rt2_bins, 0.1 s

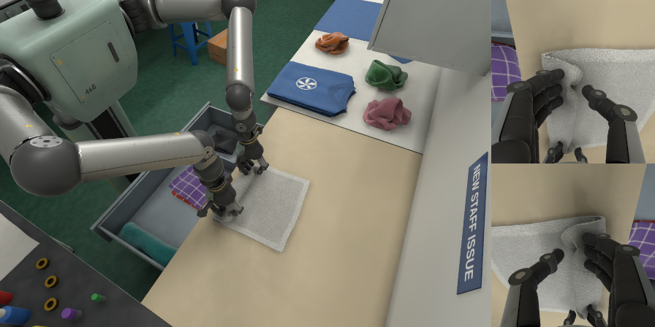R 571 -73 815, 14 2 -99, -99 1 -14, 28, tips 0 -22 145, 23 21 147, 0 24 146, -23 23 146. L 567 107 816, 13 -1 -99, 99 0 13, 27, tips 0 22 145, 23 -21 147, 0 -23 146, -23 -21 147. Base. Camera 832 -359 1592, -32 49 -81, 87 49 -4

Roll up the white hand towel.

0 129 128 128 128 122 128 189 128 127 128 128 129 128 128 129 128 128 129 128 129 128 128 128 122 128 188 128 129 128 128 127 128 128 128 128 128 127 128 128 128 128
